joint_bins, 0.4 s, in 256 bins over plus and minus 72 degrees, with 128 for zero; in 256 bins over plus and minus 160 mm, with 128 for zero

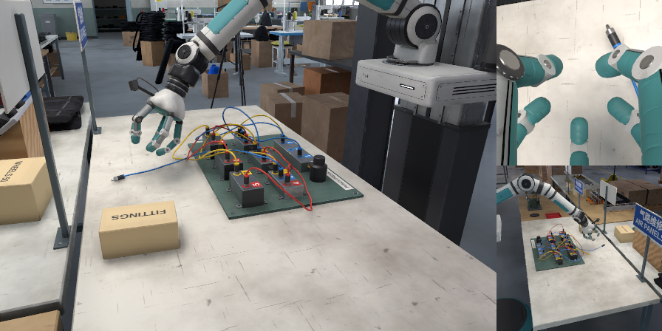R joints 7 56 76 53 23 97, 840 -15 99, 56 25 -79, -67 -42 -61, 55, tips 0 -36 147, 34 -11 146, 21 29 147, -21 29 147, -34 -11 147. Torso joints 728. Base. Camera 915 960 437, -31 -87 -39, -94 34 0

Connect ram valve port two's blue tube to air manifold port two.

133 143 106 125 135 139 90 128 128 128 128 128 128 128 128 128 128 128 128 128 128 128 128 128 128 128
